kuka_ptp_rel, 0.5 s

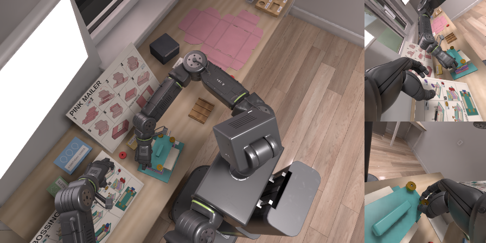R joints 89 20 -103 105 115 -46 -46, 360 79 112, -3 4 -100, -46 89 6, 11, tips 15 28 103, 20 49 104, 1 55 105, -8 36 47, -18 35 43. L joints 135 74 -112 120 125 -68 -23, 401 221 324, 0 0 -100, -38 92 0, 40, tips 12 -13 104, 20 -66 105, 6 -66 105, -8 -34 55, -18 -33 50. Torso joints 679. Base. Camera 123 236 1178, 19 -34 -92, -85 -53 2

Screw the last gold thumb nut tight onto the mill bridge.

R: PTP_REL {A1 -0.19, A2 0.36, A3 0.05, A4 0.37, A5 -0.12, A6 0.39, A7 0.08}
R: GRIP(0.3)
R: SET_thumb({thumb_x -7.2, thumb_y -3.7, thumb_z 6.0})
R: SET_index({index_x -0.3, index_y -0.5, index_z 1.1})
L: PTP_REL {A1 -0.04, A2 -0.65, A3 0.00, A4 0.01, A5 -0.08, A6 0.32, A7 0.47}
L: GRIP(39.7)
SET_base({forward -0.2, left 0.1, turn_left 0.04})
